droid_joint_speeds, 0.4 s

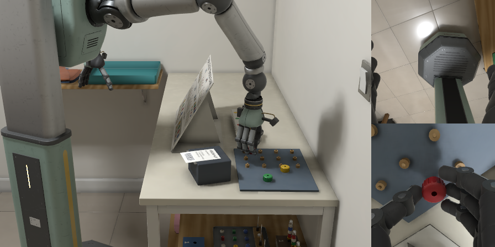R joints 42 108 -90 101 -42 5 -81, 206 -645 63, 0 0 -100, -98 22 0, 25, tips 0 -21 144, 23 15 145, 0 21 147, -23 16 145. L joints 95 36 -116 112 -67 -5 -105, 454 170 112, 0 0 -100, 0 -100 0, 126, tips 0 76 145, 23 -74 147, 0 -74 147, -23 -74 147. Torso joints 808. Base. Camera -1171 -1075 721, 83 41 -37, 44 -90 -1

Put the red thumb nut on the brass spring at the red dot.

[0.00, 0.03, 0.21, 0.08, -0.21, 0.00, -0.10, 0.92, 0.000, 0.000, 0.000, 0.000, 0.000, 0.000, 0.000, 0.000, 0.000, 0.000, 0.000, 0.000, 0.00, 0.00, 0.00, 0.00, 0.00, 0.00, 0.00, 0.00, 0.000, 0.000, 0.000, 0.000, 0.000, 0.000, 0.000, 0.000, 0.000, 0.000, 0.000, 0.000, 0.000, 0.000, 0.000, 0.000]
